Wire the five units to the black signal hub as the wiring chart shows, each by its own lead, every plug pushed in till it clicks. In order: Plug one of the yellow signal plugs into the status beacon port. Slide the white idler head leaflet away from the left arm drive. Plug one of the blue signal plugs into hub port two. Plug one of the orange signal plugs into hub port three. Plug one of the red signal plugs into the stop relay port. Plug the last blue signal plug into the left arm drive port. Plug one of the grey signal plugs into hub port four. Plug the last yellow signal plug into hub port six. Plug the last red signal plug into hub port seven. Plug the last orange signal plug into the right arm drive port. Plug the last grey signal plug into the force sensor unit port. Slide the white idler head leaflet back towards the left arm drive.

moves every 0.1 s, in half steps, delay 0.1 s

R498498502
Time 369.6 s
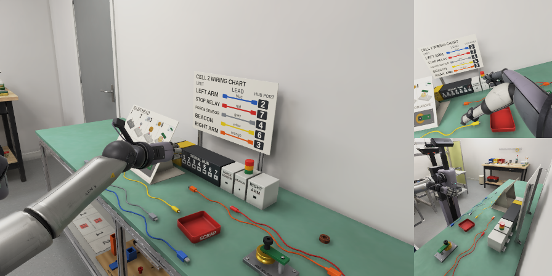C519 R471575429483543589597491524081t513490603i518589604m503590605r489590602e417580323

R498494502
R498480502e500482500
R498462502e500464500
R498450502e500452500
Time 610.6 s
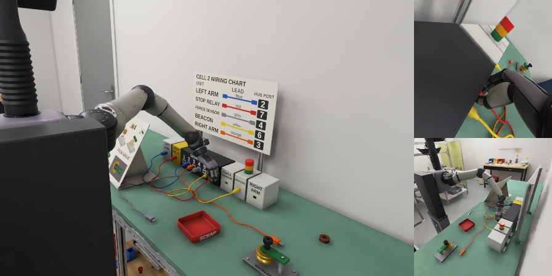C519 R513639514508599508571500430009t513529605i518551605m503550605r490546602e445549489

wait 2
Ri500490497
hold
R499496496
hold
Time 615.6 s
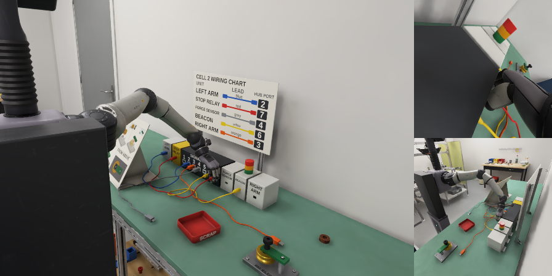C519 R515639515508599506570499429006t505531603i517551605m503548605r489548602e447552489

hold
hold
Rt501502499
R498498498
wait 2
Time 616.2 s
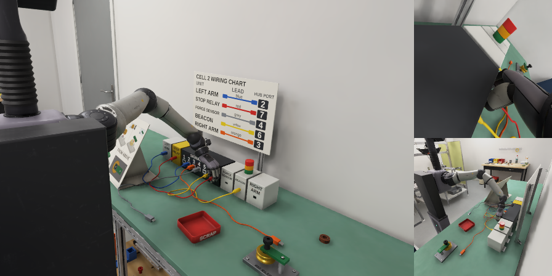C519 R515640515508599506570499429006t506531602i517551605m503548605r489549602e447552489

Rt501500499i499501499m500502499r500503500
Rt503491501i499509500m500510499r500509500
Rt506488501i500511499m500512499
Rt506488502i501508500m500509500r500508500
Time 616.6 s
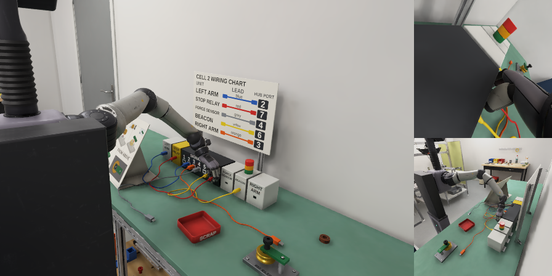C519 R515639515508599506570499429020t509524603i516558605m503556604r489555602e446552489

R497498496t504495501i501502500m500503501
Ri501499501
R498498498
Rt500500501
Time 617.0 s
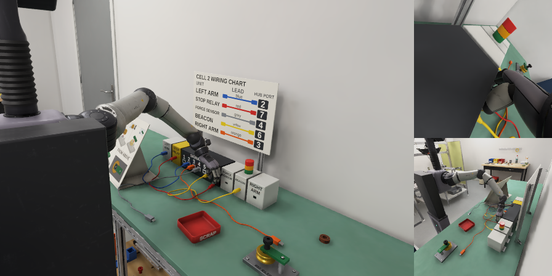C519 R515639515508599506570499429027t513520604i518560605m503559605r489559602e446551489

Rt500500501i500499500
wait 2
R497496496
R495494493
R490492492502498500500
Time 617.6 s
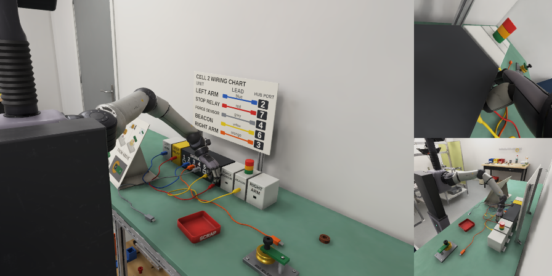C519 R515639515508599506570499429026t513520605i518559605m503559605r489560602e446551489

R490490492
R493492493
R495494495
hold
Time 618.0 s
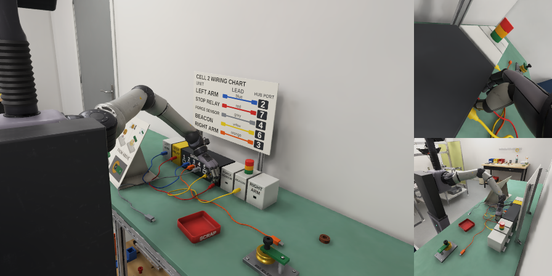C519 R513638514508599507571500430026t513520605i518559605m503559605r489560602e445549489

hold
Rt500503500i500498500m500499500r500498500
Rt500506500i500495500m500495500r500495500
hold
Rt500505500i500495500m500495500r500495500
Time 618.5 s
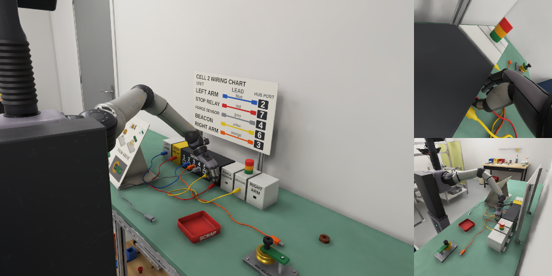C519 R513638513508599507571500430022t513522605i518557605m503557605r489558602e444549489

Rt500505500i500495500m500495500r500495500
Rt500505500i500495500m500495500r500495500
Rt500506500i500495500m500495500r500495500
Rt500506500i500495500m500495500r500495500
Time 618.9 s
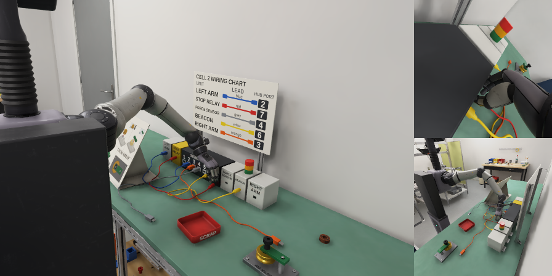C519 R513638513508599507571500430010t513528605i518551605m503551605r489551602e444549489

Rt500506500i500494500m500495500r500495500
Rt500505500i500494500m500495500r500495500
Rt500503499i500498499m500499500r500495500
Rt501509497i499495498m501497499
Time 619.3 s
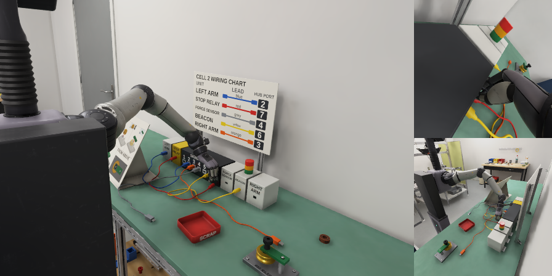C519 R513638513508599507571500430000t513535605i518545606m503545605r489545602e444549489

Rt501511496i499493497m501497498
Rt501510497m500497499
Rt501505499i500498499m500499500
Rt501504499i501500500
Rt501503499
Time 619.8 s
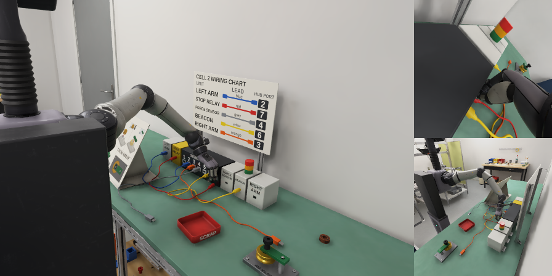C519 R513638513508599507571500430000t511535605i518542605m504543605r489542602e444549489

Rm500499500
hold
Rt501503499
hold
hold
hold
hold
hold
hold
hold
hold
hold
hold
hold
hold
hold
hold
hold
hold
Rt501504499
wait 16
R493498493
R485498486t501500499i500502500m500502500r500503500
R478492480t500494500i500508501m500508500r500508500
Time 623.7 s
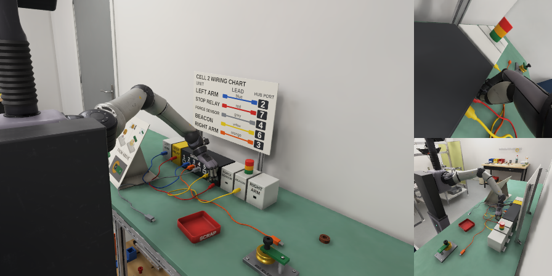C519 R512638513508599507571500430000t512535605i518543606m503543605r489542602e444548490

R475482476t500488500i500512501m500514501r500509500
R480466481t501489500i500513501m500511500r500511500
R488454488i500511500r500508500
R495454495i499505499
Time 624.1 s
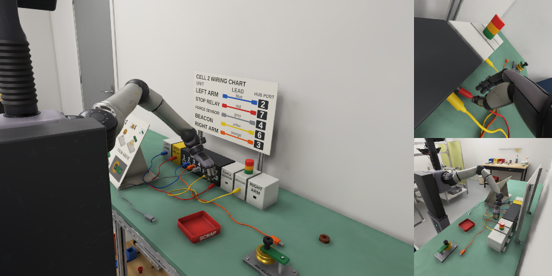C519 R509635510508599508571500430017t512525605i518553607m503555606r489553602e440544489

R499462496m500501500
R498476498t500499500i500500499
hold
hold
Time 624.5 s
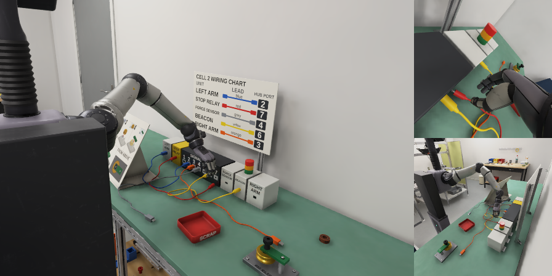C519 R509629509508599507571500430021t513523605i518556606m503556605r489556602e438539488

hold
R497496494503498495500t500497500i500503500m500503500r500503500
R492492489507496493500
R486486478514494485500i500502500
R480482469519494480500
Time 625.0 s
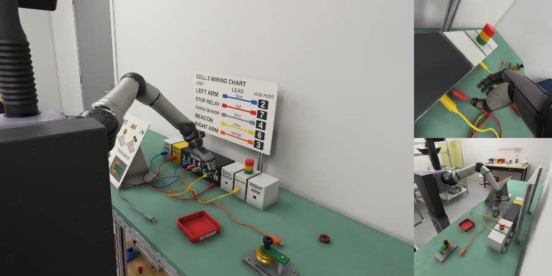C519 R508628509510599510572499431026t513520605i518559606m503558605r489559602e435537488

R475480462524492477500
R474480460524490475500
R476486460517490481500
R481494463508490486500
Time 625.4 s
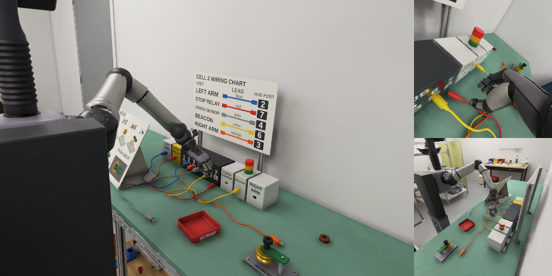C519 R504625503523594524575498434027t513520605i518559606m503559605r489559602e421535487

R484504470496492499500
R490512479486492511500
R493514487477494521500
R498514488474496525500
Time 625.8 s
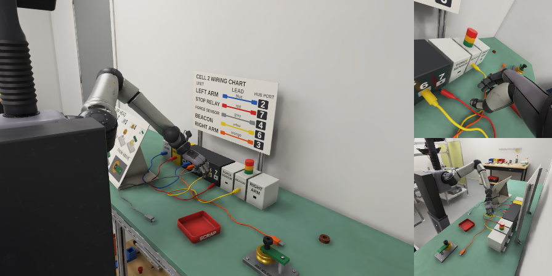C519 R502626498521595522579497439027t513520605i518559606m503559605r489559602e422534487

R498512490474498525500e562476492
R499510492476498523500
R497508494481498518500
R497506496486498513500
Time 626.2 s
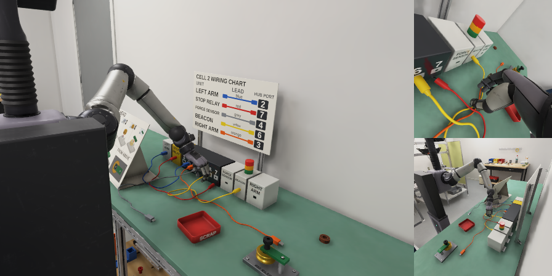C519 R501628496507599508580499440027t513520605i518559606m503559605r489559602e431531486

hold
hold
hold
R502510502500504500500
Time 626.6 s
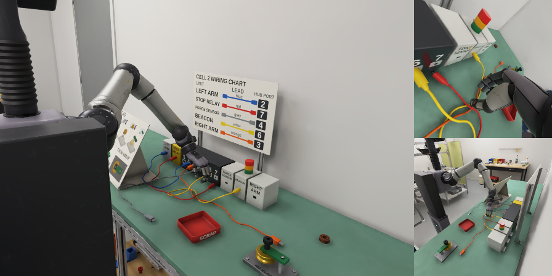C519 R501629496502600503581500441027t513520605i518559606m503559605r489559602e433531485

R507522507500508500500
R512540512500514500500
R515550514500518500500
R513554514502518500500
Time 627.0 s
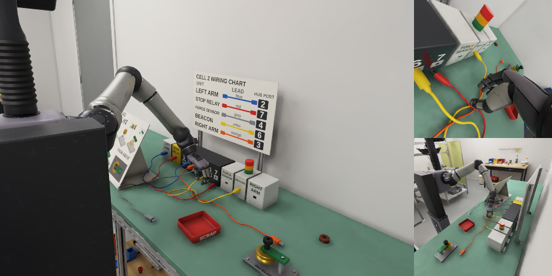C519 R502634497502600503577500436027t513520605i518559606m503559605r489559602e437537488

R510550508502514500500
R505542503
R502536500
R500526500
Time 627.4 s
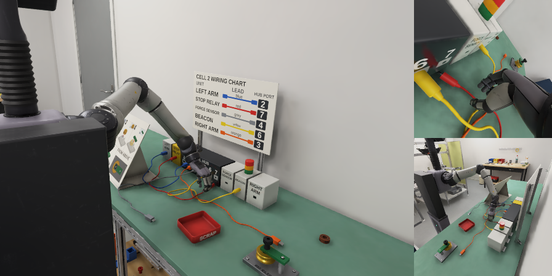C519 R504643499503600503572500431027t513520605i518559606m503559605r489559602e440545490

R500518500500500500500
hold
R498502498
hold
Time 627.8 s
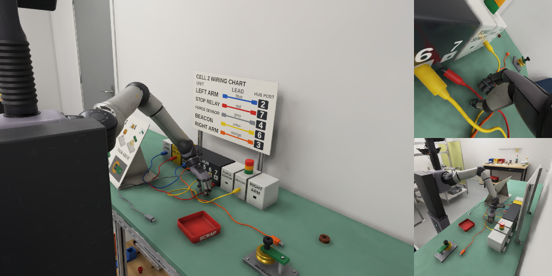C519 R504646499503600503572500430027t513520605i518559606m503559605r489559602e440547490

hold
hold
Rt500505500i500495500m500496500r500496500
Rt500506500i500494500m500495500r500495500
Ri500494500m500495500r500495500
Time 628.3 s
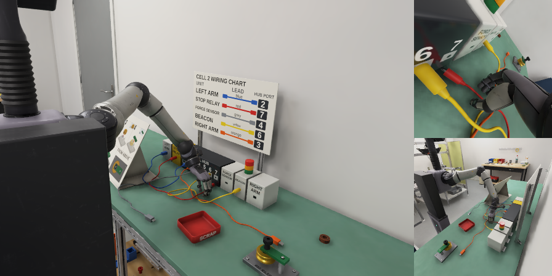C519 R504646499503600503572500430025t513520605i518558606m503558605r489558602e440547490

Rt500505500i500494500m500495500r500495500
Rt500504500i500494500m500495500r500495500
Rt500504500i500493500m500495500r500495500
R500500500t500505500i500493500m500495500r500495500
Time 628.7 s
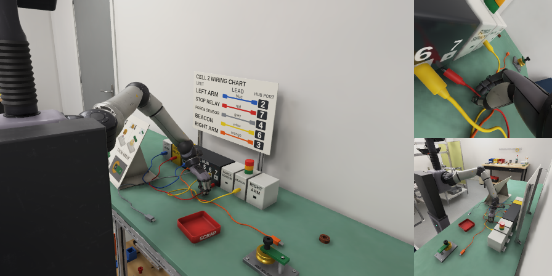C519 R504646499503600503572500430010t513528605i518549606m503551605r489551602e440547490

Rt500505500i500493499m500495500r500494500
Rt500505500m500495500r500494500
Rt500506500i500493498m500495500r500494500
R498502498t500507500m500494500r501494500
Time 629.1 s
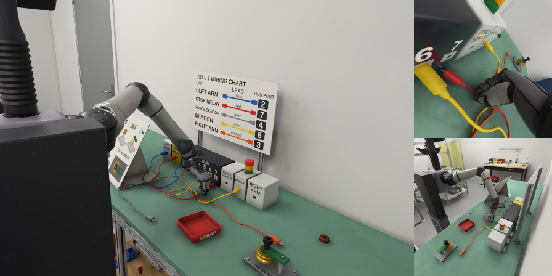C519 R504646499503600503572500431002t513531605i518545606m503546606r489545603e440547490

R498502498t499505499m500494499r501494500
Rt500503498m500493499
Rt500511497i498494498m500497498
R496500501t500516496i498492497m500497498r500499499
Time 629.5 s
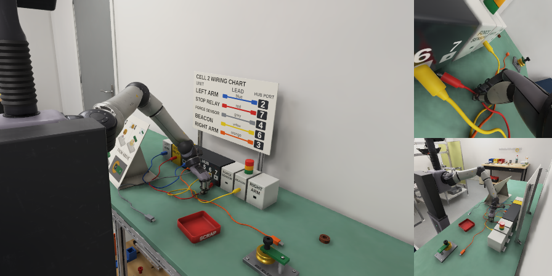C519 R505646499503600503572500431000t513530606i519543606m503543606r490539603e440547490

Rt501518496
R498500498t501516495m501496498
hold
hold
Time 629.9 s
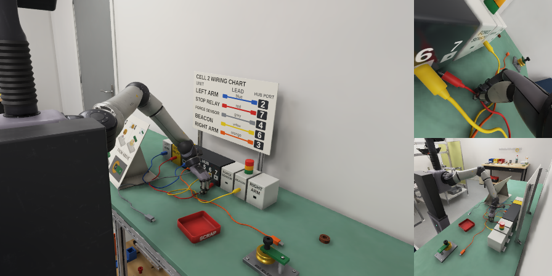C519 R504646499503600503572500431000t513532606i518544606m503544606r490539602e440547490

hold
hold
hold
R495500493
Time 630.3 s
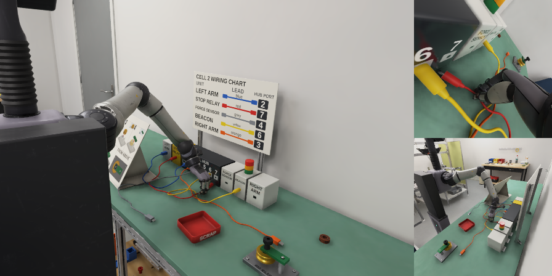C519 R504646499503600503572500431000t513532606i518544606m504543606r490538602e440547490

R491500483
R482500471
R476500460
R476500460
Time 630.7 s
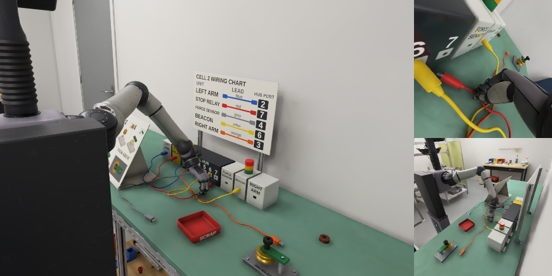C519 R503646497503600503572500431000t513532606i518544606m504543606r490538602e439546490

R481500465
R488500478
hold
R497500494
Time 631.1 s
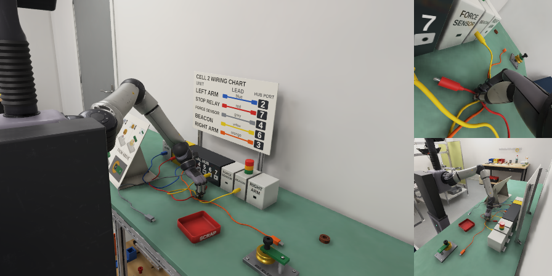C519 R500646491503600503572500431000t513532606i518544606m504543606r490538602e436544490

hold
hold
hold
hold
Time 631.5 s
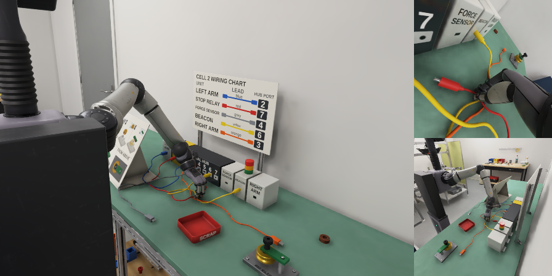C519 R500646491503600503572500431000t513532606i518544606m504543606r490538602e436544490

Rt500511497i499494498m500499499r499503501
Rt500499499i500505500m499509500r499510501
Rt500487499i499515501m500514500r499519501
Rt500483499i499516500m500517500r500519500
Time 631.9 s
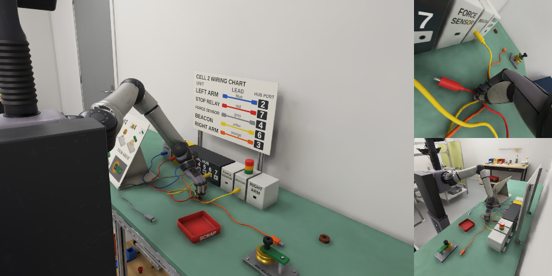C519 R500646491502600503572500430005t513531605i518547607m503550605r489547603e436544490

Rt500481498i499517499m500514500
Rt500485498i500517497m500508500r502512499
Rt500489498i500512497r501512499
Rt499494499i500503499m500501500r501510499
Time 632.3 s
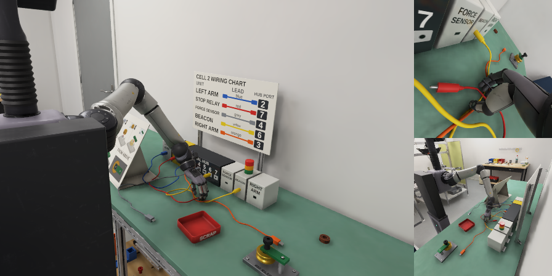C519 R500646491503600503572500430037t513514604i517565605m503562605r490560602e436544490

R500492498t499488499i500505501m500509500r501517499
R500482498t499480499i500511502m500517500r501524498
R498464498t500479499i500511501m500517500r500523497
R498448498t500486499m500511500r499511499
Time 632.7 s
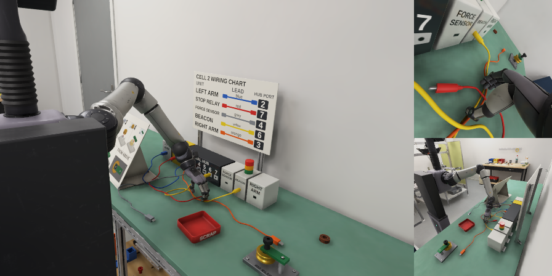C519 R500644491503600503572500430068t513496603i517577606m503575606r491585600e436542489

R498438498t500495500r499496502
R500434498t500506502m500500499r499491503
R500442498t500509502m500499500
R500456498t500508502
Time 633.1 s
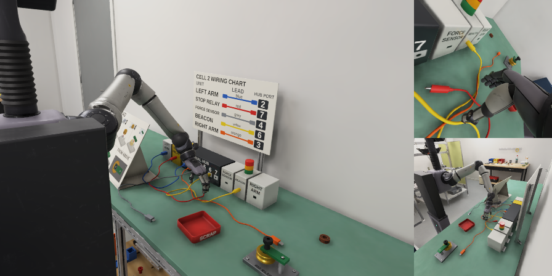C519 R500633491503600503572500431072t512495604i517579606m503580605r490581602e433533487

R500474498t500505501
Rm500499500
Rt500501500
hold
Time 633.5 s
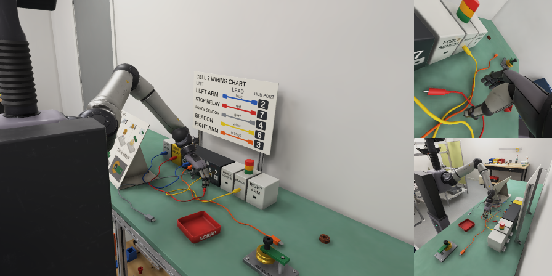C519 R500630491503600503572500431066t513500605i517579606m503579605r490580602e433531486

R498498498
Rm500499500r500499500
R498496498502498498500t500508500i500492500m500491500r500490500
R500494500503494495500t500511500i500489500m500488500r500488500
R500490502508490490500t500510500i500489500m500488500r500488500
R501486504514484485500t500510500i500490500m500488500r500488500
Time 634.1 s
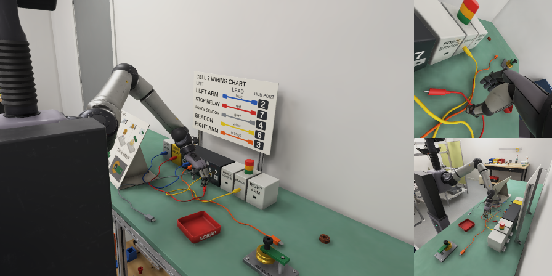C519 R500629491505600505574500433047t513509605i517569606m503568605r490568602e431531486

R501482506516478479500t500509500i500490500m500495500r500495500
R501478506518476476500t500509500i500495500m500495500r500495500
R499478506520474474500t500503500i500496500m500497500r500497500
R501480508519474472500m500499500
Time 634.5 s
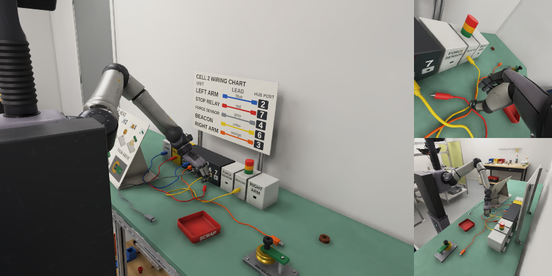C519 R501626493517597517582496443030t513518605i517561606m503560605r490561602e421532486

R501484508515472473500t500504499i500495499m500498499
R502490510511470473500t500502500i500499500m500499500
R503500514504470479500
R503510516497468486500
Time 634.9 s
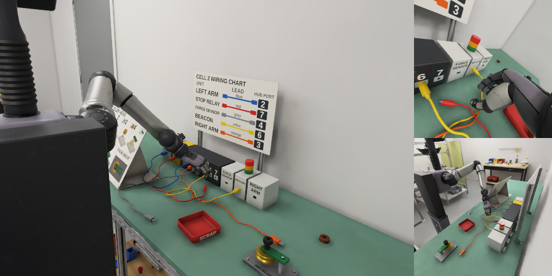C519 R502624495528592528590486458026t513520605i517558605m503559605r490559602e410541487

R505516517491470496500
R507516515485472505500
R510512512480474514500
R510508512478476522500
